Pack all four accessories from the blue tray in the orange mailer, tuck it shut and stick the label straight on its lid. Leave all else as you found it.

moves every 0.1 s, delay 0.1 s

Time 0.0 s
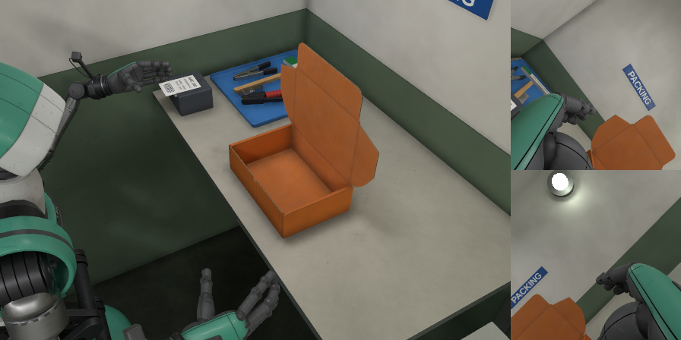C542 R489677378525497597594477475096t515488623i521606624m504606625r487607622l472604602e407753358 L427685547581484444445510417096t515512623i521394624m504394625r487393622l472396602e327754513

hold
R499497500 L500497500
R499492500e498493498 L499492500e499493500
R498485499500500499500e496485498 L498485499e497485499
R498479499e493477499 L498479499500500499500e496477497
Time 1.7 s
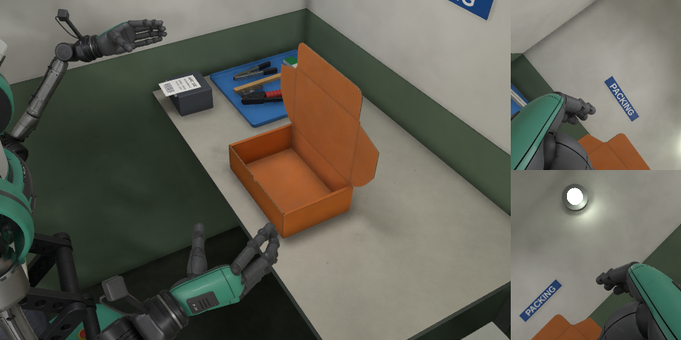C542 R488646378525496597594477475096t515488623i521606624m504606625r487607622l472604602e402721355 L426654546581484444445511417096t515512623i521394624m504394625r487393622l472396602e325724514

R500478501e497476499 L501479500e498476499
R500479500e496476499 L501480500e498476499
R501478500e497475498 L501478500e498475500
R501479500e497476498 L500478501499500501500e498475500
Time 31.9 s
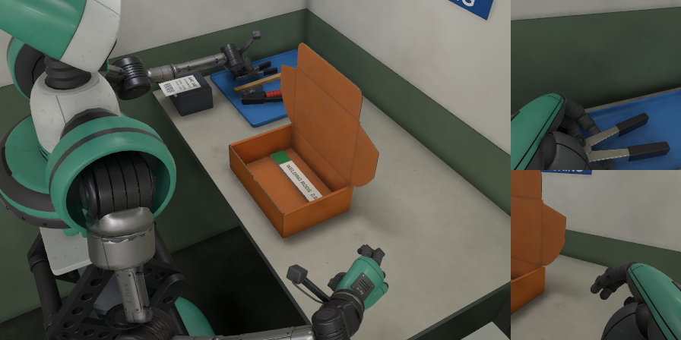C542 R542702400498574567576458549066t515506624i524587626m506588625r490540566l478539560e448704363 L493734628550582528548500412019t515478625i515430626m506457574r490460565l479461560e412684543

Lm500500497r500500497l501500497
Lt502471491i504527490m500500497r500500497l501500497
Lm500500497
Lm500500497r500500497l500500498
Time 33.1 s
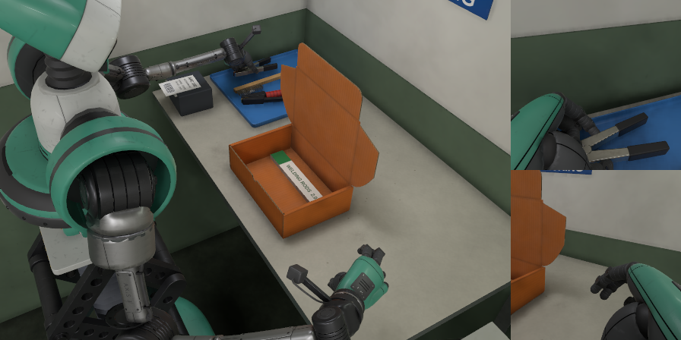C542 R542702401498574567576458549066t515506624i524587626m506588625r490540566l478539560e448704363 L493728628551582527547500412018t515476624i515431625m506456563r490459557l478459552e411683544

L496464478500507500500t501481495i503519495r500498499e474501507
L494470465500511500500t502478494i504522493e464503506
L492477455500514500500t502476493i503524492
L490484447499516500500t503473491i504527490
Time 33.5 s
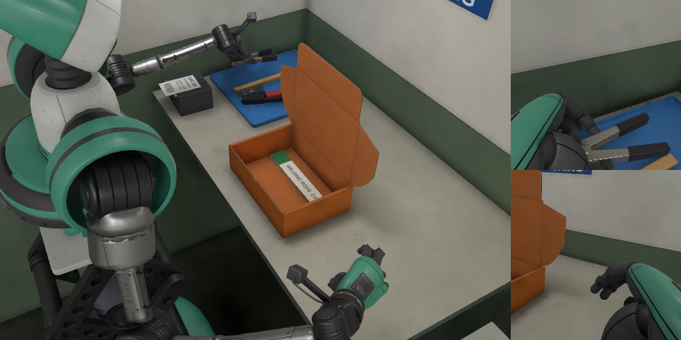C542 R542702400498574567576458549066t515506624i524587626m506588625r490540566l478539560e448704363 L492715621553582524540500409018t515476624i515431625m506455563r490457556l478458551e401684546

L489487443499517500500t503472491i504528490
L490489441499518500500
L490490442500519501500e460493500
L490490442500519500500e463489501
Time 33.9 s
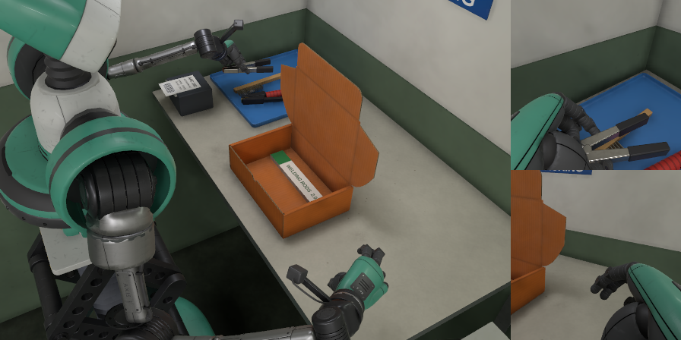C542 R542702400498574567576458549066t515506624i524587626m506588625r490540566l478539560e448704363 L487709596557582509516500401018t515476624i515432625m506455563r490457556l478458551e384685545

L491490442499519500500e467488501
L493491441499519500500e472489500
L495491442499519500500e478490500
L500493441499519500500e485492500
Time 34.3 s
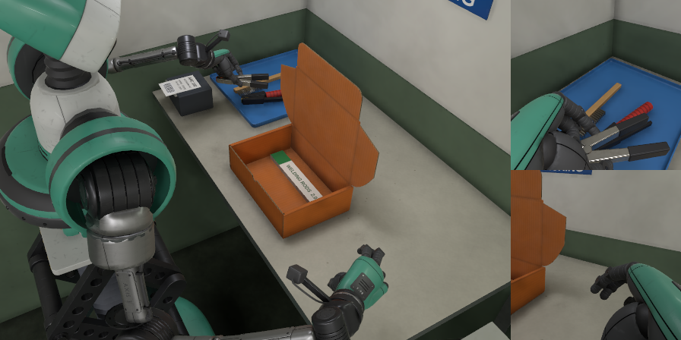C542 R542702400498574567576458549066t515506624i524587626m506588625r490540566l478539560e448704363 L484705572557582495491501400018t515476624i515432625m506455563r490457556l478458551e371681545

L505494442499519500500e494496501
L512496443500520500500e504501501
L517499445500520500500e512507500
L524500447499520500500e521511498
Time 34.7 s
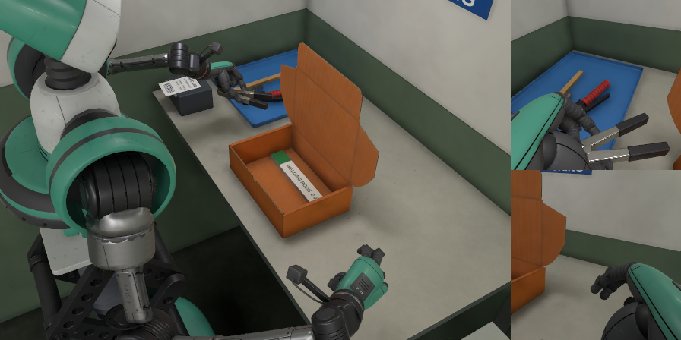C542 R542702400498574567576458549066t515506624i524587626m506588625r490540566l478539560e448704363 L487703549554582481465501406018t515476624i515432625m506455563r490457556l478458551e368679545

L528502449499519500500e528515497
L533502452500518500500e535517495
L535505454500518500500
L537504455499518500500
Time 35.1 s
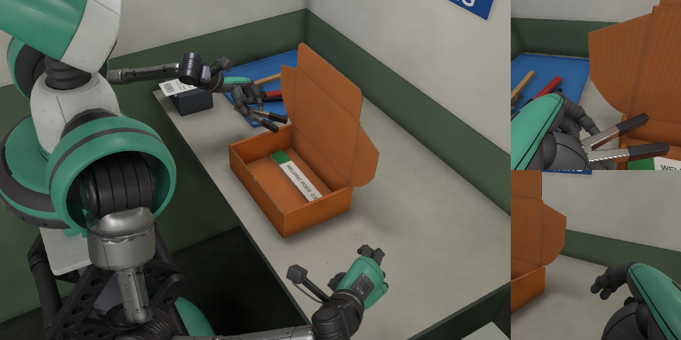C542 R542702400498574567576458549066t515506624i524587626m506588625r490540566l478539560e448704363 L499704528547582468443500418018t515476624i515432625m506455563r490457556l478458551e379685544

L538506455499518500500
L539505455500517499500
L539505455500517499500
L537505457500517500500
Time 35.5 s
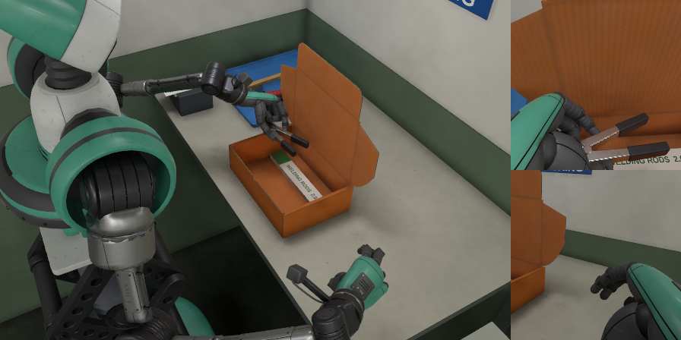C542 R542702400498574567576458549066t515506624i524587626m506588625r490540566l478539560e448704363 L513706510537582457424500435018t515476624i515432625m506455563r490457556l478458551e395691540

L534504460500516500500
L527504469500512500500e531498491
L519502479499508499500
L509501490
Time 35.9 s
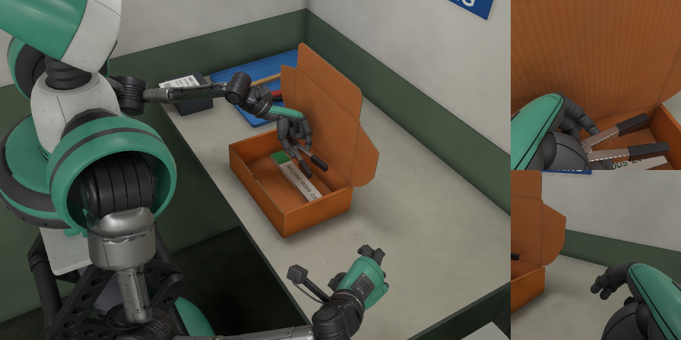C542 R542702400498574567576458549066t515506624i524587626m506588625r490540566l478539560e448704363 L525708495528582450413500451018t515476624i515432625m506455563r490457556l478458551e411692534

hold
L500500500500500500500
L500499501
hold
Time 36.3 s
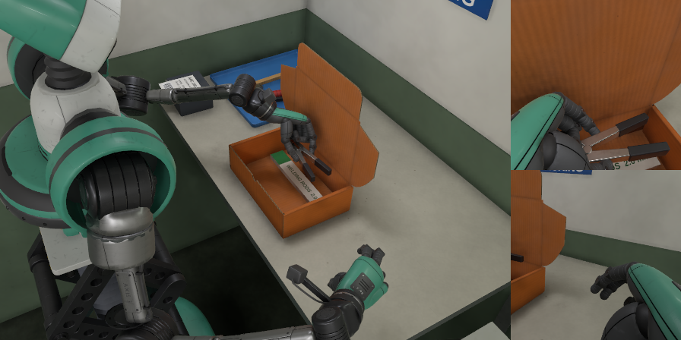C542 R542702400498574567576458549066t515506624i524587626m506588625r490540566l478539560e448704363 L527708493527582449412500453018t515476624i515432625m506455563r490457556l478458551e414692534

L500502500
L500507500t504472490
L500517500
L500526500
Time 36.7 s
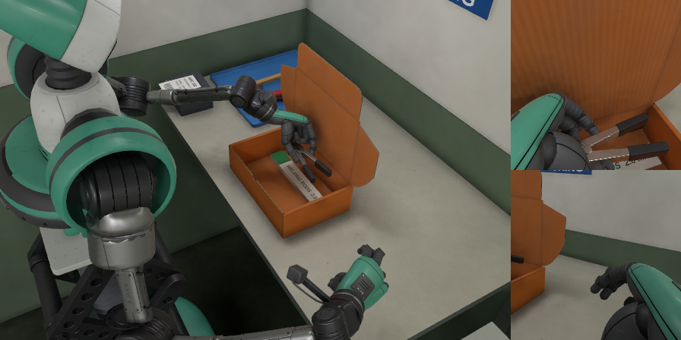C542 R542702400498574567576458549066t515506624i524587626m506588625r490540566l478539560e448704363 L527710493527582449412500453017t516476624i515432625m506455563r490457556l478458551e413692533

L500534500
L500536500
L500534500
L500527500
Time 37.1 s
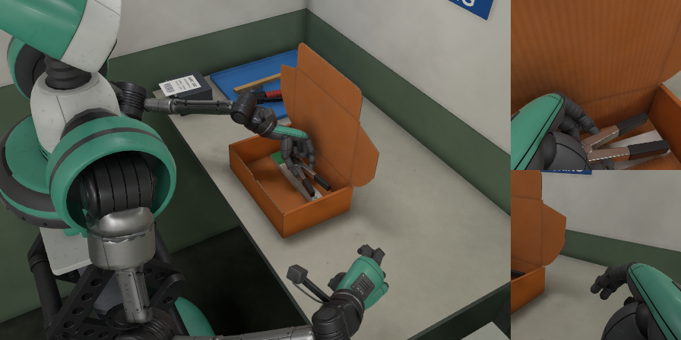C542 R542702400498574567576458549066t515506624i524587626m506588625r490540566l478539560e448704363 L527724493527582449412500453017t516476624i515432625m506455563r490457556l478458551e411695531

L500519500
L499511500
L499505500
hold
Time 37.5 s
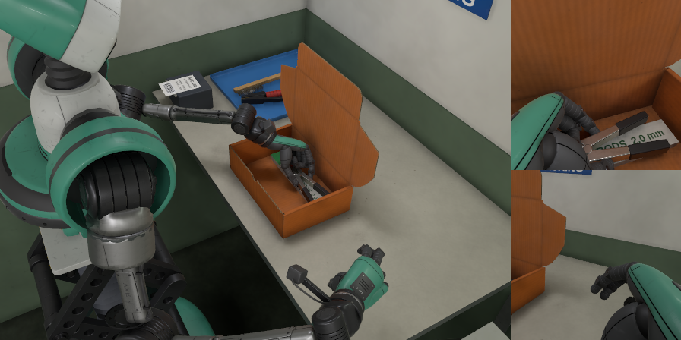C542 R542702400498574567576458549066t515506624i524587626m506588625r490540566l478539560e448704363 L527730493527582449412500453017t517476624i515432625m506455563r490457556l478458551e410696529

hold
L500501500t501479494i503521493
L500498500t500493499i501507499
L500493500t500501500i500499500
L499488500t500501500i500499500
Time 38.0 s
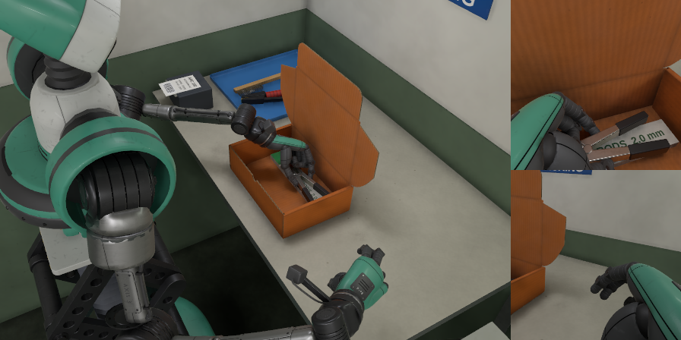C542 R542702400498574567576458549066t515506624i524587626m506588625r490540566l478539560e448704363 L527730493527582449412500453018t516476624i515431625m506455563r490457556l478458551e410697529

L500478500t500501500i500498500
L499471500t500502500i500498500e504493508
L497463498t500505500i500495500m500501503r500501502l500501501e505492510
L494461497t499505500i500495500m500501507r500503503l501503503e504492509
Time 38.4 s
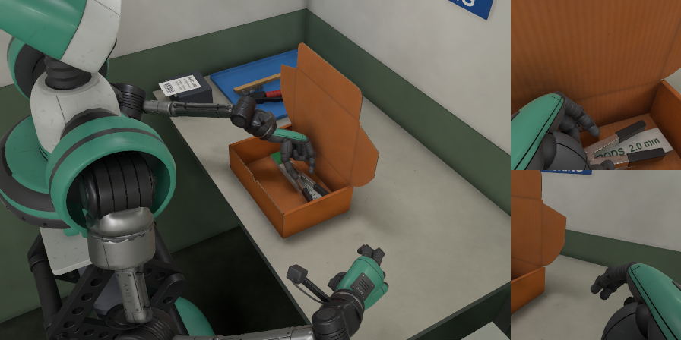C542 R542702400498574567576458549066t515506624i524587626m506588625r490540566l478539560e448704363 L527722493527582449412500453021t516478624i515429625m506455563r490457556l478458551e411695531

L491462496i500496500m500502507r500501505l501502505e503494507
L489466494m500501507r500501503e501494506
L489475494m500500505r500499505l500500502
L491483495r500501505l500500502
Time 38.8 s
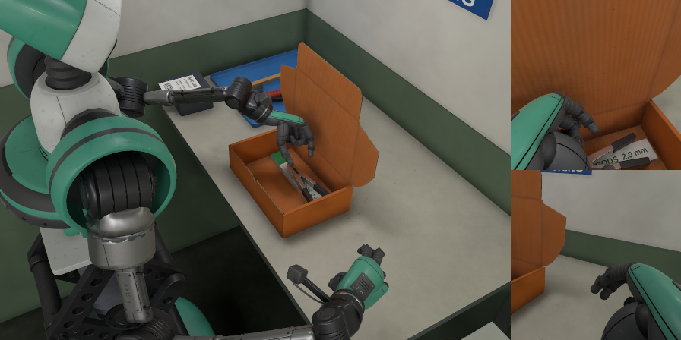C542 R542702400498574567576458549066t515506624i524587626m506588625r490540566l478539560e448704363 L524708491527582449412500453027t515483624i515424625m506457570r490459560l479461555e412693534

L495492497r500501505
L498497499m500500501
Ll501500502
hold
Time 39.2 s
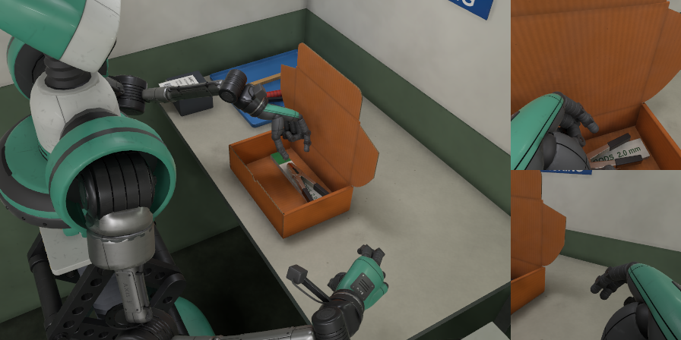C542 R542702400498574567576458549066t515506624i524587626m506588625r490540566l478539560e448704363 L521703490527582449412500453028t515483624i515424625m506457574r490460565l478461557e411692534

hold
Lt500501500i500498500m500500501l500500501
Lt500507501i502491501m499499511
Lt499517501i504483501m498489532
Lt500524499i507476499m499460546
Lt500522498i506483499m501441538
